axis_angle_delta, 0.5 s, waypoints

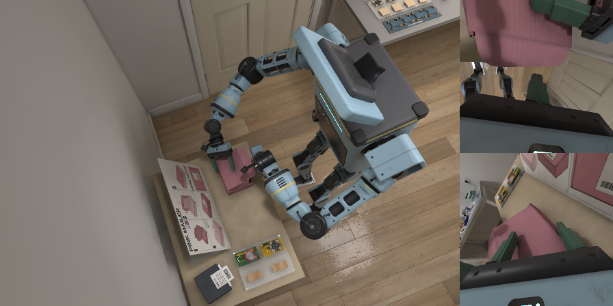R 522 -84 73, 6 83 -56, 79 -38 -48, 80. L 374 -76 115, 0 -48 -88, -2 -88 48, 0. Base. Camera 615 459 1576, -9 -38 -92, -93 35 -5

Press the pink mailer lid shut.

right position: 0.0 0.0 -0.1
left position: 1.1 -0.1 -3.1; rotation: -0.66 0.65 0.37 0.7
base: 0.0 0.0 0.0
